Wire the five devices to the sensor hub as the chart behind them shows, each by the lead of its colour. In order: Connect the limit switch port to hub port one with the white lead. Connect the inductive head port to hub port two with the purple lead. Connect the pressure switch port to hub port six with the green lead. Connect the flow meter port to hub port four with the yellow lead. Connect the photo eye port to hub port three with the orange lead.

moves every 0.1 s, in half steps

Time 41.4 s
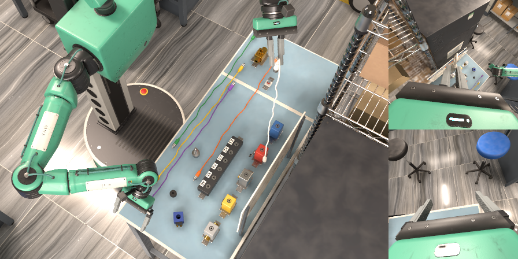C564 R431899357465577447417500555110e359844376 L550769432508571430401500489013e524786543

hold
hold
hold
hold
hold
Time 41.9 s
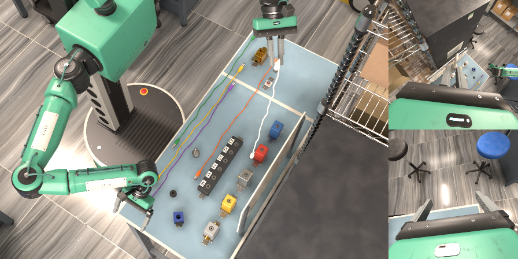C564 R431899357465577447417500555110e359844376 L550769432508571430401500489013e524786543

hold
hold
hold
hold
hold
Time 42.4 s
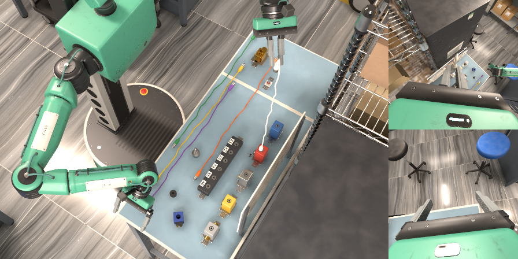C564 R431899357465577447417500555110e359844376 L550769432508571430401500489013e524786543

hold
hold
hold
hold
hold
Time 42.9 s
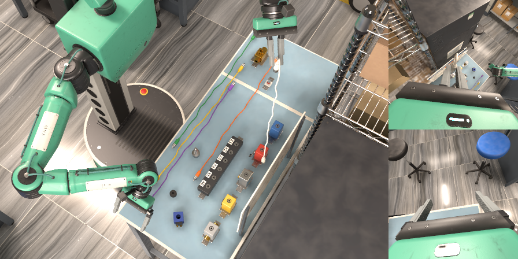C564 R431899357465577447417500555110e359844376 L550769432508571430401500489013e524786543

hold
hold
hold
hold
hold
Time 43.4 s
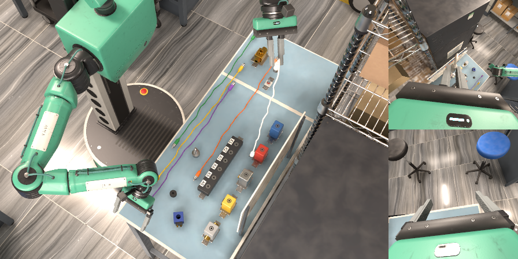C564 R431899357465577447417500555110e359844376 L550769432508571430401500489013e524786543

hold
hold
hold
hold
hold
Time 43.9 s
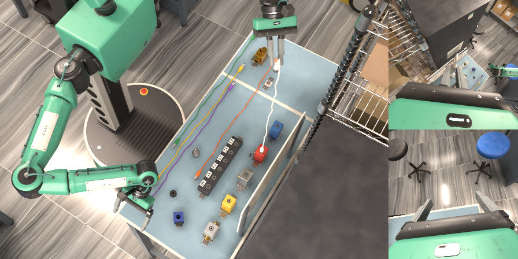C564 R431899357465577447417500555110e359844376 L550769432508571430401500489013e524786543

hold
hold
hold
hold
hold
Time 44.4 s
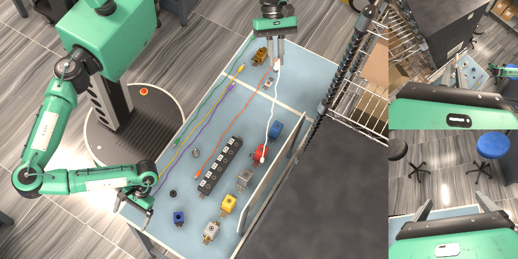C564 R431899357465577447417500555110e359844376 L550769432508571430401500489013e524786543

hold
hold
hold
hold
hold
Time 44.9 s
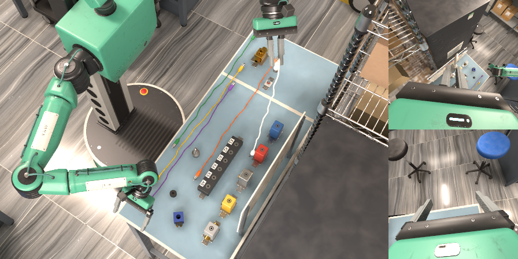C564 R431899357465577447417500555110e359844376 L550769432508571430401500489013e524786543

hold
hold
hold
hold
hold
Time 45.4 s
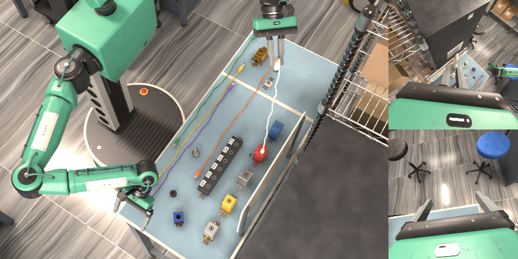C564 R431899357465577447417500555110e359844376 L550769432508571430401500489013e524786543

R497496501 L489500502498502499500
L475502497498504499500
R494498498 L459506489499508502500
R494498493 L444508483499512502500
R491498490 L424514476500516500500
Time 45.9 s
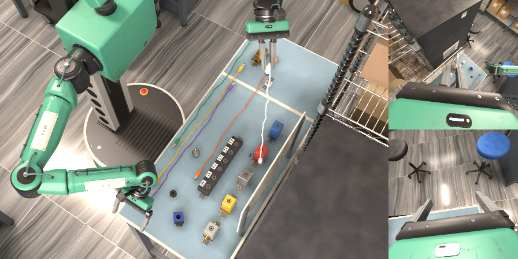C564 R431899356465577447417500555110e358844376 L542771430504570429400500494013e524787542

R491496490 L410516473500518500500e496504483
R489496489 L402518470500520500500e493504478
R490498488 L399518468500520500500e491506473
R490498488 L397520468499522502500e489510466
R490498488 L399520467499522502500e486510463
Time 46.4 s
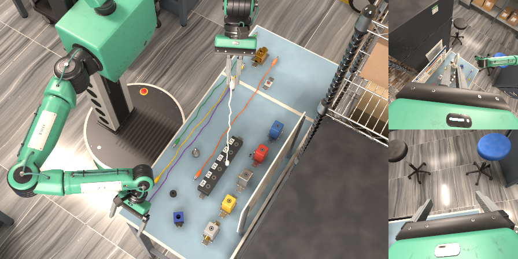C564 R428899352465577447417500555110e355843377 L516776420491571430401500512013e522788537

R490496488 L399520467500522500500e481510459
R490496488 L397518468498522499500e478508457
R490498488 L396516470498522499500e476510455
R490496488 L398518470500520500500e473510452
R490496488 L401520469500520500500e471510451
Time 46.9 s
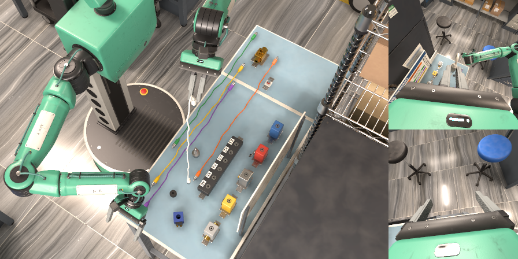C564 R426899348465577447417500555110e352843378 L489782411478571433405500531013e517790527

R489498489 L402522472499522502500e471512453
R491498490 L413526480499522502500
R492496493 L428532492500520500500
R495496496 L450538509500516500500
R498496499 L469546527501514498500
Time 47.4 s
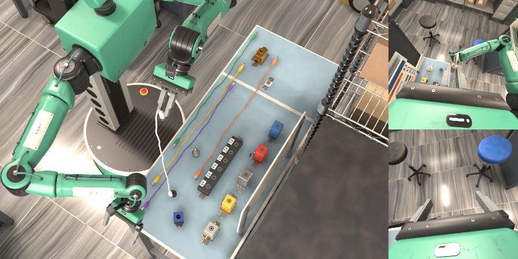C564 R423899345465577447417500555110e350843379 L468790406466571438412500548013e513794519

R500496500 L493552547503512499500
R499496502 L514556561504510500500e551532536
L530558573505508498500
L538556581506506496500
L542556586508502495500
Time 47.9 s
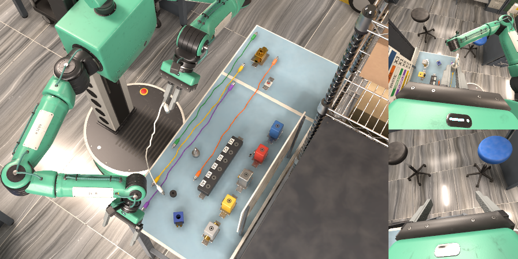C564 R423899345465577447417500555110e350843379 L472806421463574443416500555013e527803530

R499498502 L546558588511500493500e549526568
L549560587511500493500e544524570
L549562585511500493500e541530569
L550568583514502492500e536532565
L549570580514502490500
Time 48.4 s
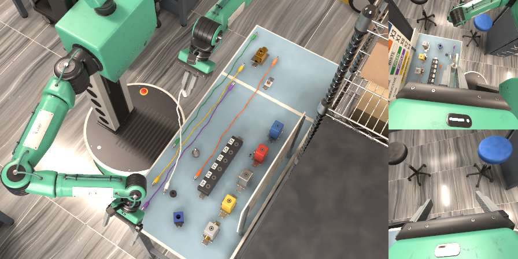C564 R423899345465577447417500555110e350843379 L485823443468581451417500555013e540810549

L549572580514500490500
L549572580514500490500
L548570582514500492500e520528567
L548572582514500492500
L549570580514500490500
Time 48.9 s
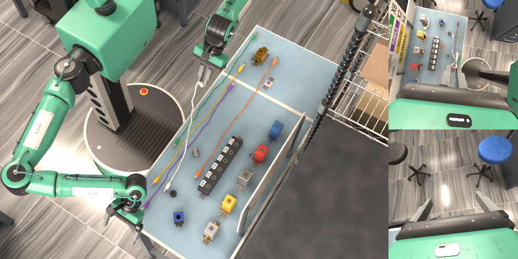C564 R423899345465577447417500555110e350844379 L499842464475588461417500555013e546818568

L549570580514500490500
L547572580514500490500e508528565
L549572580514500490500e504526568
L549570580514500492500e501528566
L549570580514500492500
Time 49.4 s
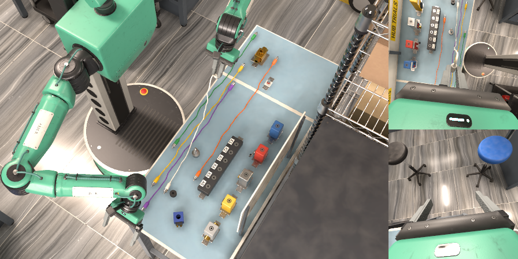C564 R423899345465577447417500555110e350843379 L512862484482595473416500555013e548826587

L549570580514500490500
L549570580514500490500
L548570582514500490500
L547570580514500490500e488524560
L547570580514500490500e486520561
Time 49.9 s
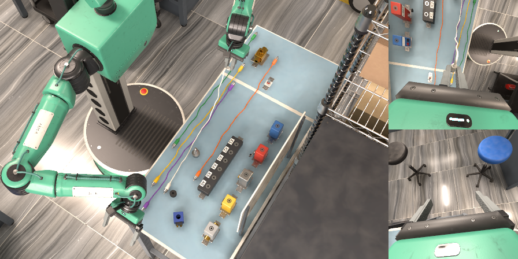C564 R423899345465577447417500555110e350843379 L525881505490598485416500555013e546835605

L550570578514500492500e483520556
L548568578512500492500
L545564573512500492500
L538554563512500492500
L530542552509500493500
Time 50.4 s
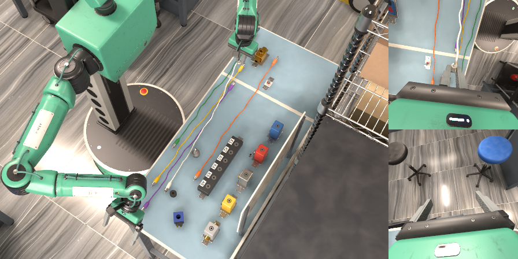C564 R423899345465577447417500555110e350844379 L538899524497600496416500555013e541841619

L521530536506500496500
L512518524503500497500
L506508513
hold
hold
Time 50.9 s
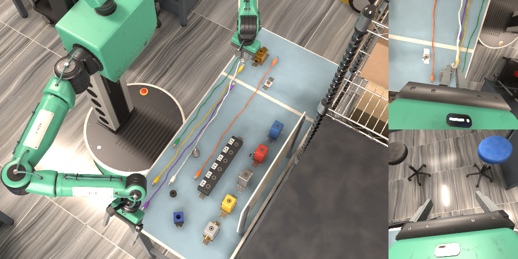C564 R423899345465577447417500555110e350844379 L541904530500600499417500555013e539842623

hold
hold
hold
L500498500
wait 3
R507498515
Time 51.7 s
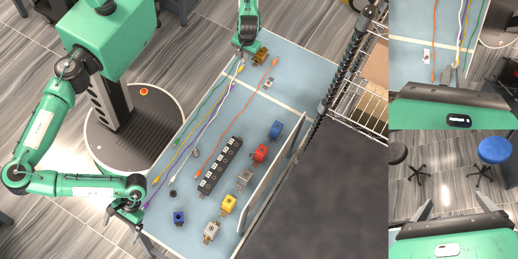C564 R423899345465577447417500555110e350844379 L541904529500600499416500555013e539842623

R520498533497498501489
R537498556e546496485
R548500576497500503484e564496483
R558500590e582498481
R560500595497498501485e587500484
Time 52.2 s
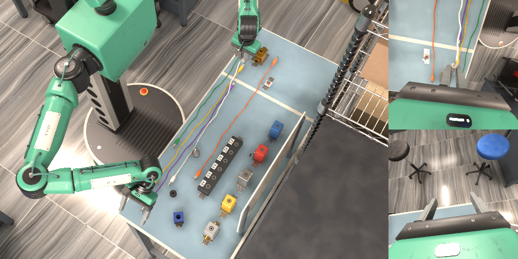C564 R435900363464575444416500554073e362843375 L541904530500600499416500555013e539842623

R560500595497498501500
R560504595497498501492
R560514591497498503500e622448499 Le503500499
R557526588497498503492e635424510
R553536582e632438519 Le500496494
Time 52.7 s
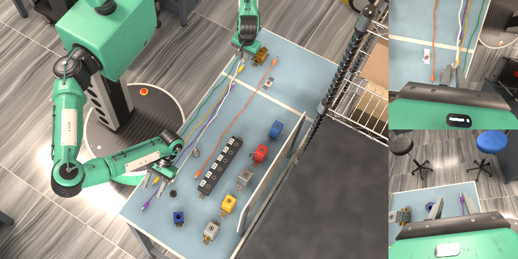C564 R451904387464572441415500553052e391835375 L541904530500600499416500555013e539842623

R549554580499500502492e629472527
R548558576e626496534
R545564574499500502500e608526532
R538554563e585538530
R530544550498498499500
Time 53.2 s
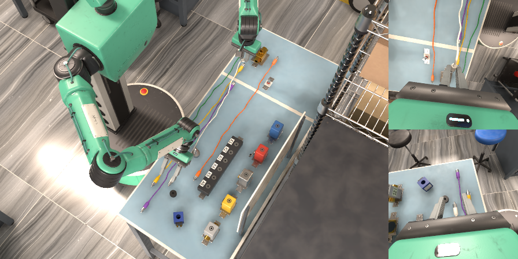C564 R463919406462570440415499553044e421836382 L542904530500600499417500555013e539842623

R517528530
R506514513
hold
hold
hold
hold
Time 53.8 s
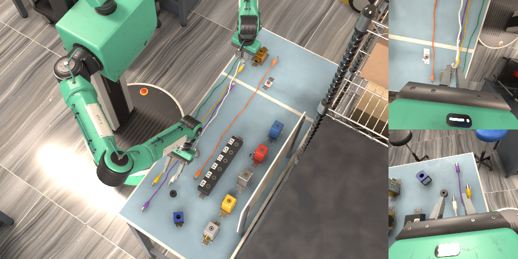C564 R465922408463570439415500552044e426839385 L542904530500600499416500555013e539842623

hold
hold
R496500499
hold
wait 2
R500512500500500500482
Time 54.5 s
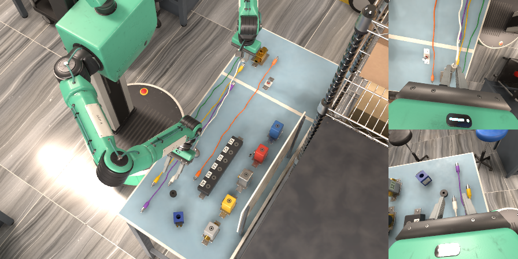C564 R465922408463570439415500552042e426839384 L542904530500600499416500555013e539842623

R500528500500500500480
R500544500
R503550499
R501546498
R498534499
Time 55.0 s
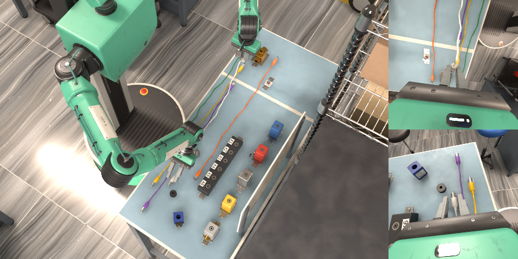C564 R466934408463570439415500552024e429846386 L542904530500600499416500555013e539842623

R497522501
R497512501
hold
R498500499
R498500499500500500476
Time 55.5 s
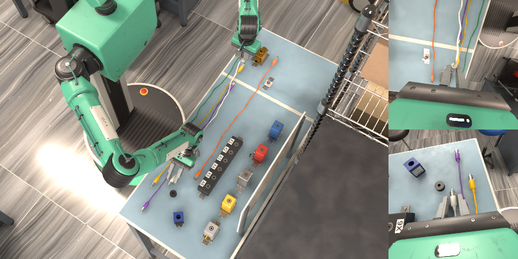C564 R466937408463570439415500552024e429848386 L542904530500600499417500555013e539842623

hold
hold
hold
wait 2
R498482499503500499500 L497496501
R497462497506500496500e485468490 L499496504499500502500
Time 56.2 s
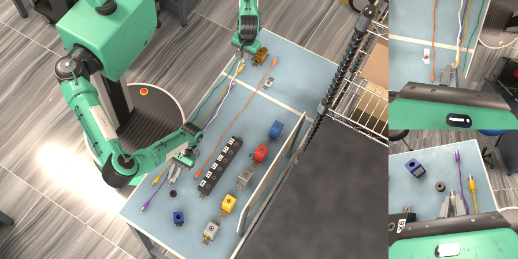C564 R466934408463571440415500552013e429848386 L542904530500600499417500555013e539842623

R494434493508500495500 L502492507497500503500
R492410493511500493500 L504490508494500504500
R493394491514502492500 L504488508492500504500
R493392489514502492500 L504490508492500504500
R499396487514500490500 L509488505492500504500
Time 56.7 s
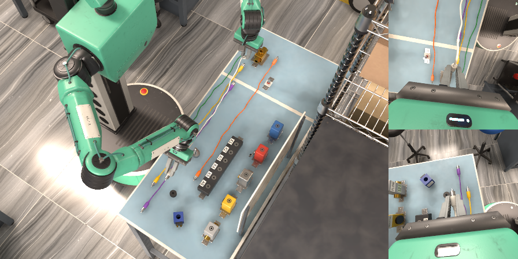C564 R465910405469580449415500552013e415833380 L543902532496600493416500555013e537842627

R508406484517500489500e443452487 L518488496492500505500
R531430475522500487500e458466493 L536486477489500507500
R555456467527500485500 L554486458486500508500
R575478460530500482500 L570486443486500510500
R585488455531500480500 L578484433483500511500
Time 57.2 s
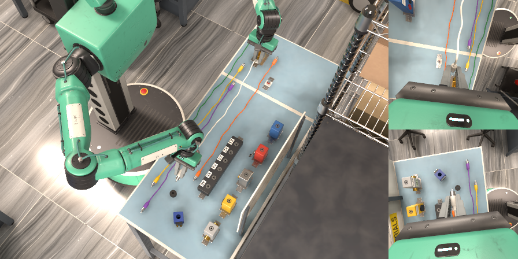C564 R478896398480593469415499552013e404827378 L557898522488598482417500555013e539843623

R588492454532500478500 L579482431483500511500e529504438
R587490456532500478500 L579482431481500510500e529500434
R588490458532502478500 L579480431482498508500
R588490465532502478500 L575484432482498508500
R583498484532504478500e531524507 L553492426484496509500
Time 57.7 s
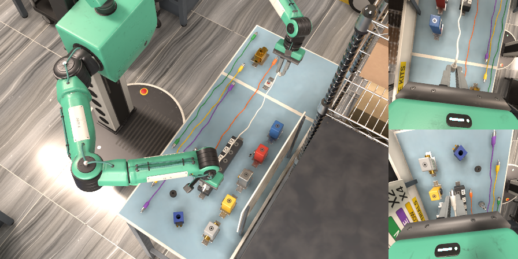C564 R502893387499600499415499553013e408832378 L578894504478592467416500555013e546844606

R574506507530508477500e531524507 L528498419484494509500
R566516540526514476500e528528506 L493508410485490507500
R559524565524520477500 L465516406483488506500
R555528581526522478500 L449522402485486507500e506528451
R555528582526522478500 L449522402485486507500e505526446
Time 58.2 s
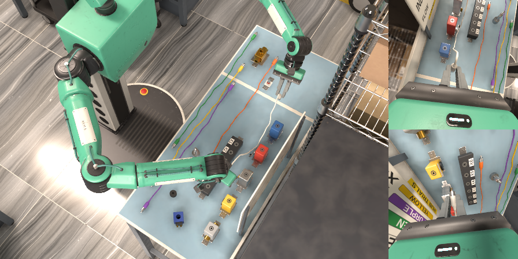C564 R519899400521595522424502565013e414839379 L573898479476584452411500546013e549850592

R553528582526524478500 L449524402485486507500e504526444
R552526579523524479500 L450522406485486507500e502524449
R545518574518526479500 L456514417485484505500
R537510565513530482500 L465504429488482504500
R526502557510534485500 L473492441490480503500
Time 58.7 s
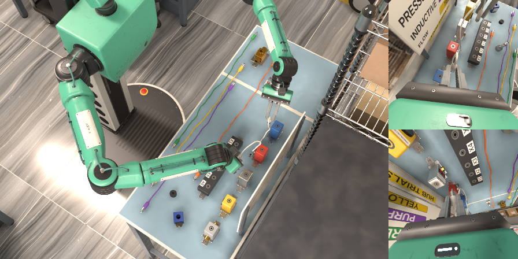C564 R531904419544585529443501582013e416847380 L562903456479577439405500532013e549855580

R520498550507536486500 L478488449491478501500
R517494545506536485500e509490504 L481486452491478501500
R518494543503536486500 L483486455493478502500
R518494543505536487500 L483486455493478502500e500486472
R515496544505538487500 L483488455493476502500e500484466
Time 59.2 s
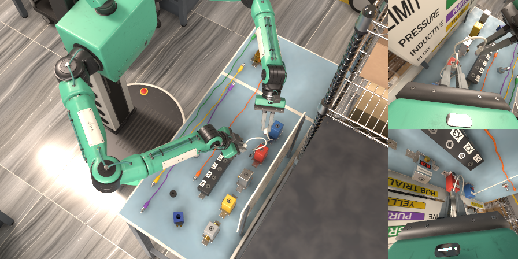C564 R537903430562577515474502596013e419846381 L558900443492572431401500512013e549853574

R514496544505538487500 L482488457493476502500e499484468
R510502542504538489500 L483490460494478500500e498486465
R498518540504538491500 L488502470494478500500e498492471
R485534535501538492500 L493514478496476500500
R471552532500536496500 L498526489498476499500
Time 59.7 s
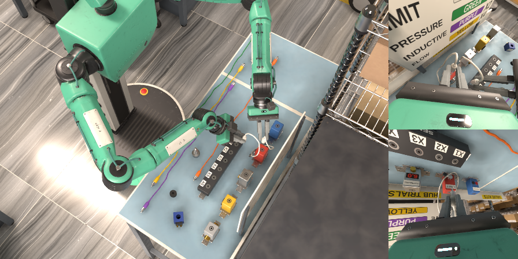C564 R536909441570571494508501600013e426854385 L555901434507568427400500490013e549849567

R466558528501534498500 L500532496500480500500
R471550521500528500500 L498530499500484500500
R478538513500518500500 L499522502500488500500
R488522508500510500500 L499514502
R495510502 L497508501
